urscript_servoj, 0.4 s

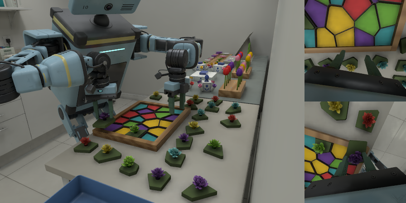R joints 112 50 -85 139 86 -93 132, 342 -180 90, -1 0 -100, -69 -73 0, 42. L joints 115 22 -88 95 -94 91 -106, 510 65 81, 0 0 -100, -2 100 0, 60. Torso joints 364. Base. Camera 1029 -610 432, -66 67 -35, 72 69 -4
servoj([1.9518, 0.8667, -1.4806, 2.4267, 1.4987, -1.6276, 2.3105]) # right
rq_move(157) # right
servoj([2.0093, 0.3860, -1.5334, 1.6551, -1.6465, 1.5798, -1.8551]) # left
rq_move(115) # left
set_torso([0.364])
set_base([0.000, 0.000, 0.0000])

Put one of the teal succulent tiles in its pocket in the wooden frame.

servoj([1.9245, 0.7168, -1.5044, 2.4041, 1.4497, -1.6311, 2.6612]) # right
rq_move(162) # right
servoj([2.0025, 0.6051, -1.5218, 1.6622, -1.6447, 1.5755, -2.0669]) # left
